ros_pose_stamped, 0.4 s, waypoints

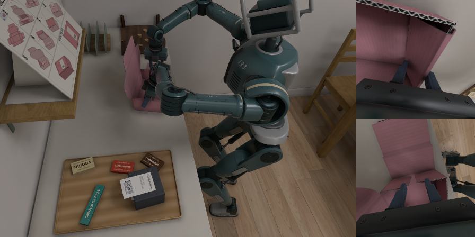R 490 -207 82, -3 1 -100, -100 -3 3, 44. L 512 9 48, 36 6 -93, -2 100 6, 38. Base. Camera 309 908 953, 3 -67 -74, -99 -11 6
right_pose: {position: {x: 0.4897, y: -0.2070, z: 0.0822}, orientation: {x: 0.716, y: -0.698, z: -0.015, w: 0.008}}
right_gripper: {position: 0.0442}
left_pose: {position: {x: 0.5116, y: 0.0089, z: 0.0476}, orientation: {x: -0.004, y: 0.982, z: 0.032, w: 0.185}}
left_gripper: {position: 0.0385}
base: {forward: 0.0000, left: 0.0000, turn_left: 0.000}

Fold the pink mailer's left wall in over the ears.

right_pose: {position: {x: 0.4860, y: -0.2096, z: 0.0618}, orientation: {x: 0.717, y: -0.697, z: -0.017, w: 0.014}}
right_gripper: {position: 0.0471}
left_pose: {position: {x: 0.5226, y: 0.0176, z: 0.0383}, orientation: {x: 0.008, y: 0.957, z: 0.051, w: 0.284}}
left_gripper: {position: 0.0143}
base: {forward: 0.0000, left: 0.0001, turn_left: 0.000}
